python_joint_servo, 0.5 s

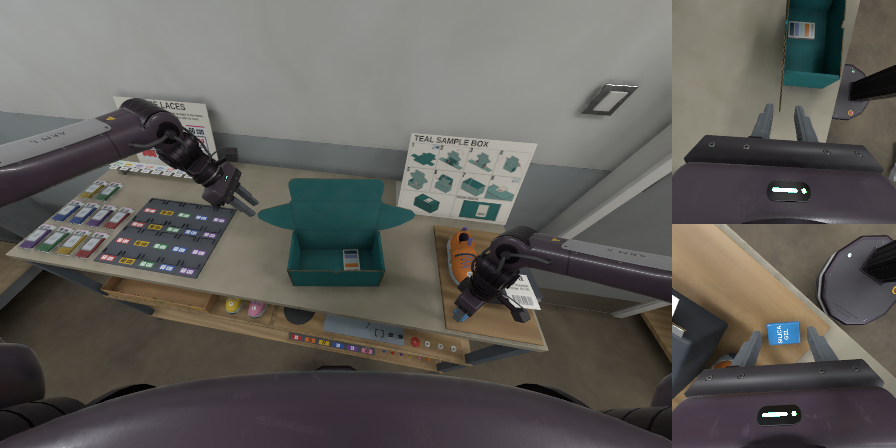R joints 87 72 -123 108 -63 -12 90, 331 -376 885, -12 -8 -99, -56 83 0, 65. L joints 101 52 -109 82 -64 33 -145, 554 235 1083, 0 -49 -87, -100 0 0, 30. Torso joints 847. Base. Head 0 52. Camera 132 -1 1551, 61 0 -79, 0 -100 0
right.servo_j([1.511, 1.250, -2.154, 1.886, -1.102, -0.210, 1.579])
right.gripper.move(0.065)
left.servo_j([1.771, 0.915, -1.908, 1.426, -1.124, 0.582, -2.537])
left.gripper.move(0.030)
torso.move(0.847)
base.move(0.000, 0.000, 0.000)
head.move(-0.001, 0.908)

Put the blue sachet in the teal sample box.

right.servo_j([1.484, 1.225, -2.158, 1.856, -1.072, -0.209, 1.574])
right.gripper.move(0.062)
